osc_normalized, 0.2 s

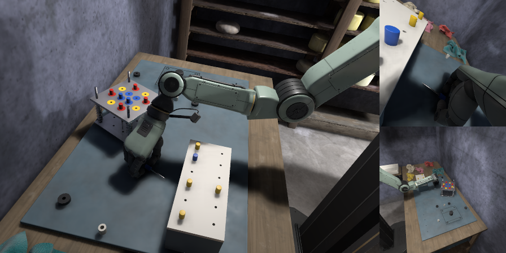R 688 199 891, 0 0 -100, 42 91 0, 12, tips 22 35 129, 23 78 131, 8 52 89, -13 48 79. Base. Camera 547 664 1493, 5 -75 -66, -98 -17 12

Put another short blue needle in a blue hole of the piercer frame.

[0.000, 0.000, 0.000, 0.000, 0.000, 0.000, 0.92, -0.001, 0.030, 0.000, -0.002, -0.027, 0.003, 0.000, 0.000, 0.000, 0.000, 0.000, 0.000, 0.000, 0.000, 0.000]
